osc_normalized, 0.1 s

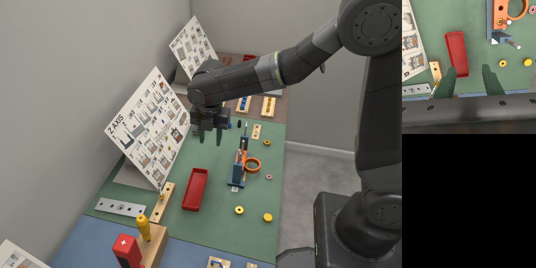R 530 -115 225, 0 0 -100, -100 1 0, 42. Base. Camera 382 483 811, 21 -71 -67, -96 -27 -2

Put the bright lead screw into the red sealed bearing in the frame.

[0.106, 0.108, -0.010, 0.000, 0.000, 0.000, 0.24, 0.000, 0.000, 0.000]
